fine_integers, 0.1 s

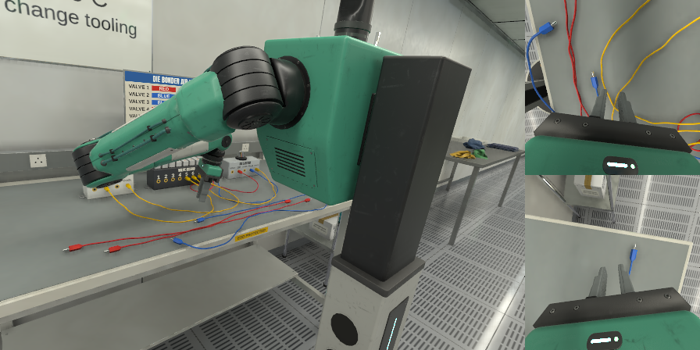R 482 -610 74, 11 -33 -94, -94 -33 0, 22. L 467 94 73, 6 20 -98, 97 -24 1, 22. Base. Camera -346 573 457, 70 -65 -29, -65 -75 11
48161,-61030,7402,23759,-16764,4208,2190,46678,9387,7299,-23662,-18525,-2645,2185,0,0,0

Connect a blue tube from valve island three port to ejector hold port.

45115,-63800,6281,21777,-18872,3732,2190,43603,10923,6055,-21414,-21076,-2069,2185,-5,1,0
